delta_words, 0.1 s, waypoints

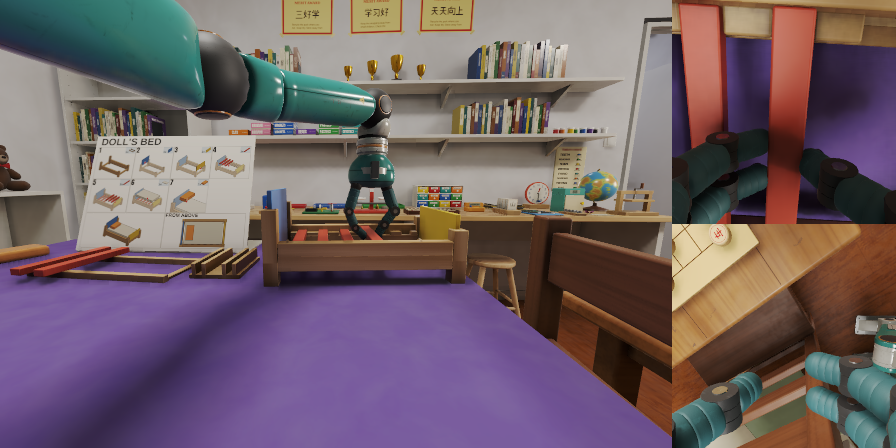R 401 -22 -24, 5 100 7, -56 9 -82, 25, tips 0 -22 145, 12 21 146, -12 21 147. L 68 96 546, -1 100 -5, 100 1 5, 14, tips 0 16 145, 12 -15 146, -12 -15 146. Base. Head 34 9. Camera 948, 0 15 99, 100 0 0

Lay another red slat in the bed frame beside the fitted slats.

R right 0 tipaway 1 close 1t500500500i500500500m500500500 L down 4 tipaway 1 close 14t500482492i500514495m500513495 B501500500 E497502
